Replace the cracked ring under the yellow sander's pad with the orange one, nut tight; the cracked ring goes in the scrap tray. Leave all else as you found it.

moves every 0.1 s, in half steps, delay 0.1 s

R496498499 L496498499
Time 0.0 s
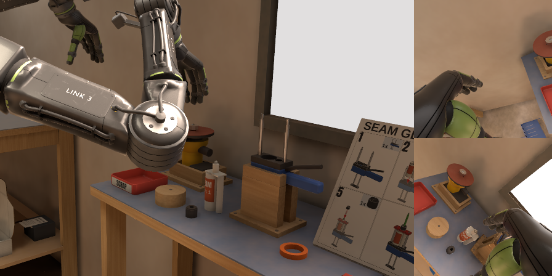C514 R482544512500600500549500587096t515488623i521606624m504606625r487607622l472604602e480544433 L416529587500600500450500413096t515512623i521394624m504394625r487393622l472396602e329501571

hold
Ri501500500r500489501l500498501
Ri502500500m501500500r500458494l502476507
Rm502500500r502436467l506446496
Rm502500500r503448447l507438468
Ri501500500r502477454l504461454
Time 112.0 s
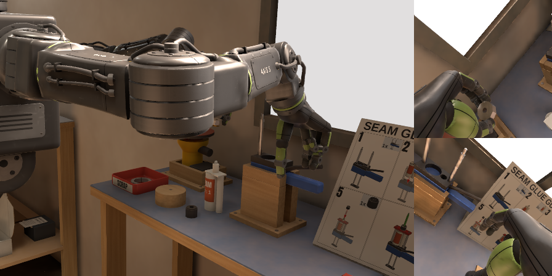C514 R542565467500600500573500569071t515504625i524589625m506590626r490540566l478539560e489519382 L506562561500600500410500456022t515473624i524435626m506436625r490459557l479459552e419531589

L461508587500466500500
L459520593500466500500e459506527
L460524589502468500500e461504524
L462522583502470500500e467506519
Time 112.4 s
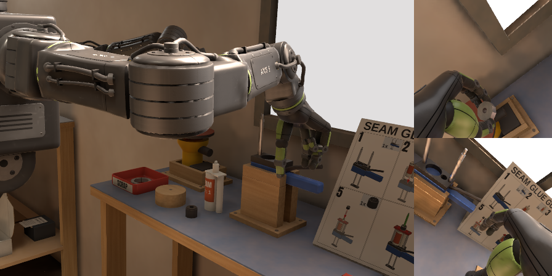C514 R542565467500600500573500569071t515504625i524589625m506590626r490540566l478539560e489519382 L499564579500600500424500434022t515473624i524435626m506436625r490458556l478458551e410531594

L467518568500476500500e472508514
L476514550500482500500e479506509
L488506526
hold
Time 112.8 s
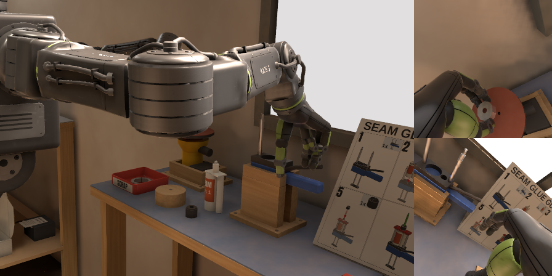C514 R542565467500600500573499569071t515504625i524589625m506590626r490540566l478539560e488519382 L492568595500600500438500422022t515473624i524435625m506437625r490458556l478458551e404533598

hold
hold
L496498501
hold
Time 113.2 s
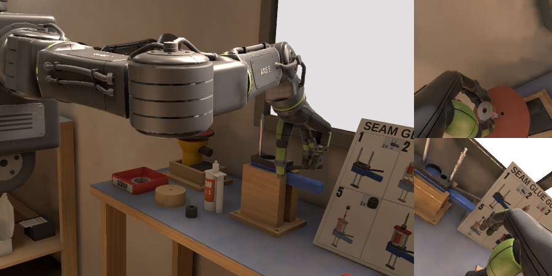C514 R542565467500600500573500569071t515504625i524589625m506590626r490540566l478539560e488519382 L492568595500600501439500421022t515473624i524435625m506437625r490458556l478458551e403533598

L493498502
L496502501
L496506501
L498508501
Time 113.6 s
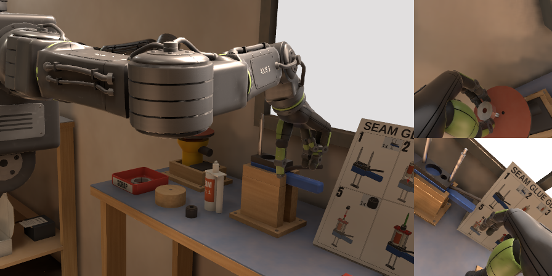C514 R542565467500600500573500569071t515504625i524589625m506590626r490540566l478539560e488519382 L491569596500600501439500421022t515473624i524435625m506437625r490458556l478458551e403533598

L498508501
L496508499
L496508499
L496508501
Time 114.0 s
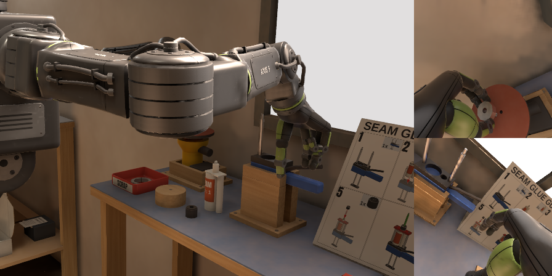C514 R542565467500600500573500569071t515504625i524589625m506590626r490540566l478539560e488519382 L491571596500600501439500421022t515473624i524435625m506436625r490458556l478458551e403534598

L498494500
hold
hold
L496498501
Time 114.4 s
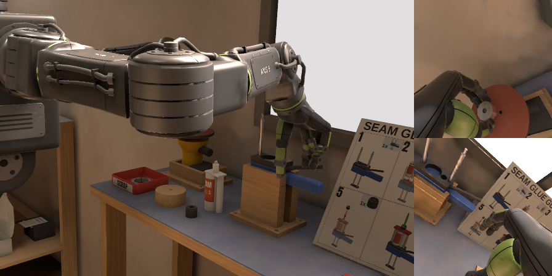C514 R542565467500600500573500569071t515504625i524589625m506590626r490540566l478539560e488519382 L491571596500600501439500421022t515473624i524435625m506436625r490458556l478458551e403534598

hold
hold
hold
L496502501
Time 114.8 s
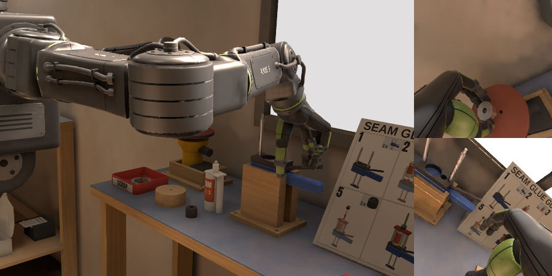C514 R542565467500600500573500569071t515504625i524589625m506590626r490540566l478539560e488519382 L491571596500600501439500421022t515473624i524435625m506436625r490458556l478458551e403534598

L496506501
L496508499
L498508500
L498508500
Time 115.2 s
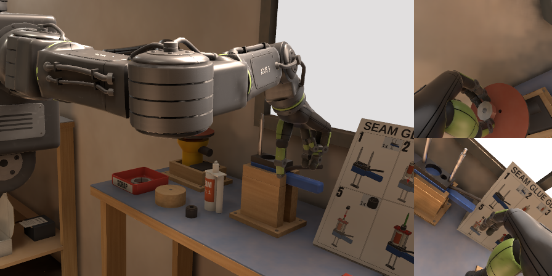C514 R542565467500600500573500569071t515504625i524589625m506590626r490540566l478539560e488519382 L491572596500600501439500421022t515473624i524435625m506436625r490458556l478458551e402535598

L496508499
L496508501
L496508501
L496508499
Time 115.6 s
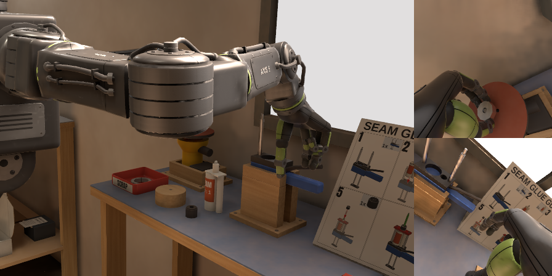C514 R542565467500600500573500569071t515504625i524589625m506590626r490540566l478539560e488519382 L491574596500600501439500421022t515473624i524435625m506437625r490458556l478458551e402536598

L496498499
hold
hold
hold
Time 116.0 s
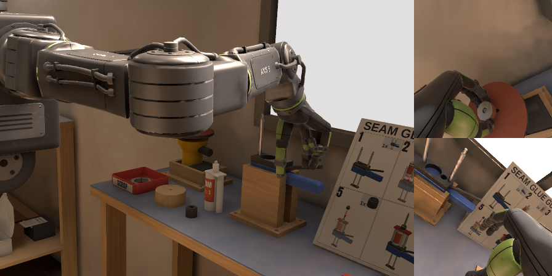C514 R542565467500600500573500569071t515504625i524589625m506590626r490540566l478539560e488519382 L491574596500600501439500421022t515473624i524435625m506436625r490458556l478458551e402536598

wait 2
L496500499500502500500
L496500499500514500500t502483496i498511497m500507498r500499500
L496500501500550500500t501484496i498510497
L496500501500586502500t501485496m500506498
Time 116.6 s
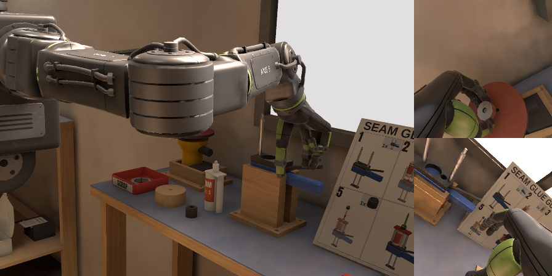C514 R542565467500600500573500569071t515504625i524589625m506590626r490540566l478539560e488519382 L491574596500600501431500427022t515473624i524435626m506436625r490458556l478458551e401536598

L496502501500596500500t501486496
L498502501498592500500e466486514
L498500501498588500500
L497500503500586500500i499510497
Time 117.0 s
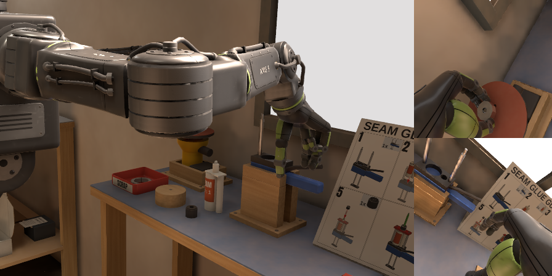C514 R542565467500600500573500569071t515504625i524589625m506590626r490540566l478539560e488519382 L491574596499600501401499487023t515473624i523434626m506436625r490457556l478458551e393534602

L497500503500586500500
L497500503500588500500
L497502503498590500500t500489497i499508498m501505498
L498500501499562498500t500495499i499504499m500502499
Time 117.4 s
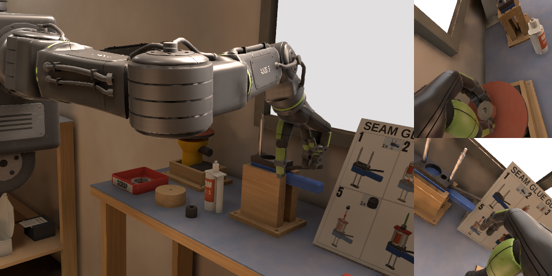C514 R542565467500600500573499569071t515504625i524589625m506590626r490540566l478539560e488519382 L492574596500600501414499551023t516473624i524434625m506436625r490457556l478458551e397535600

L496500501500526498500t500501500i500499500m500499500
L495500503t500502500i500497500m499497500
L495500503500498500500t500504500i500495500m500495500
L496500501500468500500t500508500i500492500m500490500r500501502l500501503
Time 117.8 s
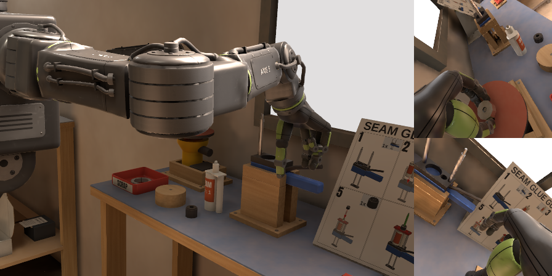C514 R542565467500600500573500569071t515504625i524589625m506590626r490540566l478539560e489519382 L492574596501600500425501566027t516475624i524432626m506434625r490457556l478458551e403534598

L498498501500432500500t499505500r500502506
L496496501500414500500i500497500m500495500r500501505l501502506e449490523
L497496497500414500500r500501503
L499496498499416498500r500500502l500500503e484498506
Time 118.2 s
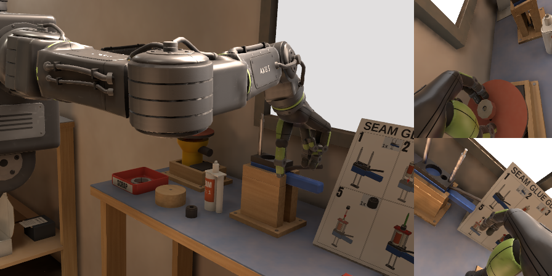C514 R542565467500600500573499569071t515504625i524589625m506590626r490540566l478539560e488519382 L491575596499600501402499522040t515481624i524425626m506425625r490459561l478460555e395534601

L500498498499414498500r500500502l500500502
L498498500498412500500r500500502l500500502
L499496498500406500500r500500502
L498498500500398500500r500500502
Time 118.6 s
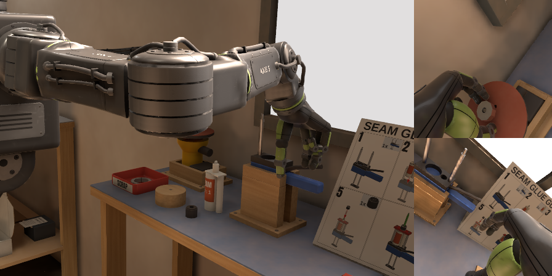C514 R542565467500600500573500569071t515504625i524589625m506590626r490540566l478539560e488519382 L491575596500600500409500458040t515481624i524426626m506425625r490459563l478460558e393534602

L500498500500392500500
L498498500500390500500r500501501l500501501e586498457
L498496500502390500500r500501501
L498496501500390502500
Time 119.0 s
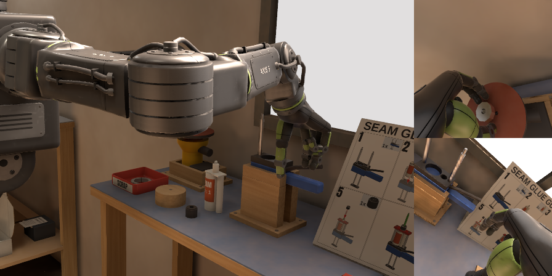C514 R542565467500600500573500569071t515504625i524589625m506590626r490540566l478539560e488519382 L492575596501600500467500406040t515481624i524426626m506425625r490459565l478461559e407535596

L496500499500390502500t500490500i500511500m501510500e589490431
L495502497499392504500t500497500i500503500m500501500e584452432
L495496497500412502500t500498500i500504500m500503500e567434444
L496492501500454500500t500497500i500505500m500505500
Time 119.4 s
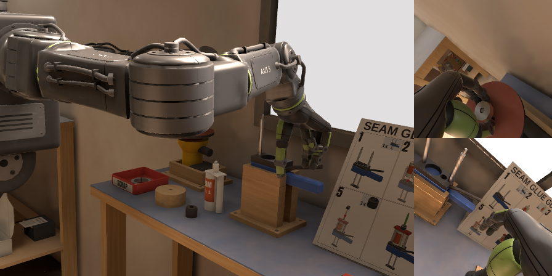C514 R542565467500600500573500569071t515504625i524589625m506590626r490540566l478539560e488519382 L492575596499600500546500411030t515476624i524431626m506430625r490460566l478461560e426531582

L496496501500486500500m500505500
Lm500505500
L496498499i500503499m500501499
L498498500500522500500t501492498i499505498m500504498r500500499l501499499e490488514
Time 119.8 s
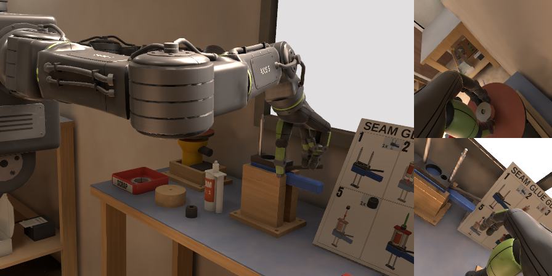C514 R542565467500600500573499569071t515504625i524589625m506590626r490540566l478539560e488519382 L492575596499600500557501418026t515475625i524435626m506433626r490460566l478461560e430526578

L498498500500562500500t501487497i499507498m500506498r500500497l501499497e458478547
L496498501500592500500t501486497i499508498m500507498
L494498501500604500500t500486496m500508498r500500497l501500497
L494498501498608500500r500500497l501500498
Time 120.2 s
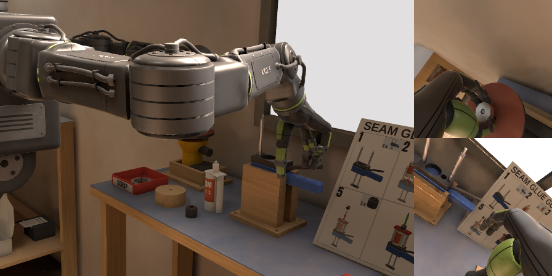C514 R542565467500600500573500569071t515504625i524589625m506590626r490540566l478539560e488519382 L492575596499600501509501400023t516473624i524437625m506434625r490460563l479460557e422523587

L496498501500608500500l500500498
L496498501500610500500r500500497l500500498
L495498503500610500500
L495498503500604500500t498486496r500499497l500499498e434502527
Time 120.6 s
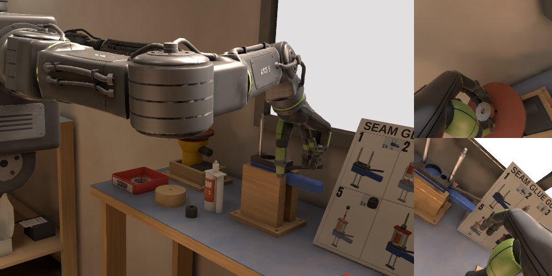C514 R542565467500600500573499569071t515504625i524589625m506590626r490540566l478539560e488519382 L492575595499600500433500426022t517473624i524437626m507434625r490460560l479460555e403523599

L495498503500592500500
L497498505499584498500l500499498
L497498505499580498500r499499498l500499498
L497498505500578500500
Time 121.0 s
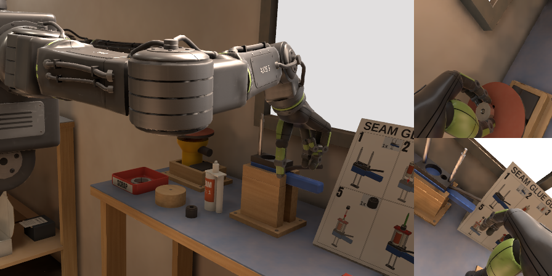C514 R542565467500600500573500569071t515504625i524589625m506590626r490540566l478539560e488518382 L491575595500600501401500486022t516473624i524437626m507434625r491459558l479459553e392524604

L499498506500576500500
L499498506500578500500r500498499
L499498506500582500500
L499498504498574500500t499491498i499505499m500505498r500499500e556528472
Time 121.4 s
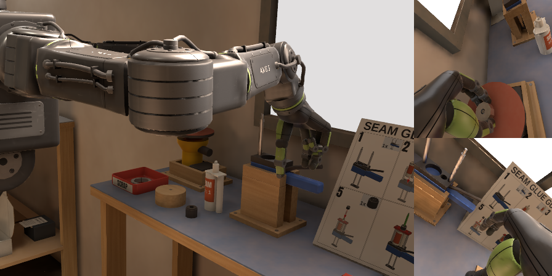C514 R542565467500600500573500569071t515504625i524589625m506590626r490540566l478539560e488519382 L491575595500600501410499544022t516473624i524437626m507434625r490458556l478459551e395527602

L500498502498544500500t500498500i500501500m500501500r500501500
L498500501t500501500i500498500m500498500
Lt499503500i500496500m500496500r500501500
L497500503500488500500t499506500i500491500m500493500r500501501l500500501
